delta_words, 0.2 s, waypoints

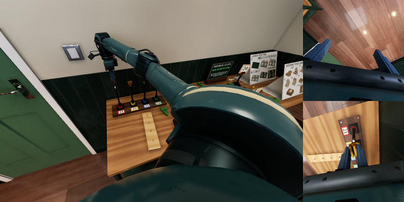R -241 304 582, -1 100 -1, -33 0 94, 15. L -473 285 -277, -1 100 0, -50 0 -86, 110. Base. Head -53 40. Camera 571, 0 64 77, 100 0 0

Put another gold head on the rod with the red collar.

R left 1 down 10 tipaway 0 close 15 L right 0 B500500500
